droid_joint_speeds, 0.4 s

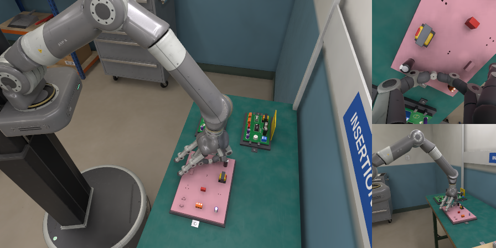R joints 7 55 -9 87 -3 47 139, 642 -144 25, -4 -1 -100, -99 -17 5, 13, tips 0 -20 158, 30 124 157, 0 16 161, -30 124 157. Torso joints 814. Camera 539 -675 811, 2 69 -73, 100 -8 -4

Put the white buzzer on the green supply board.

[0.00, -0.01, 0.00, 0.01, 0.00, 0.01, 0.00, 1.00, 0.000, 0.016, -0.007, 0.000, -0.024, 0.019, 0.000, -0.020, -0.012, 0.000, -0.026, 0.022, 0.000]
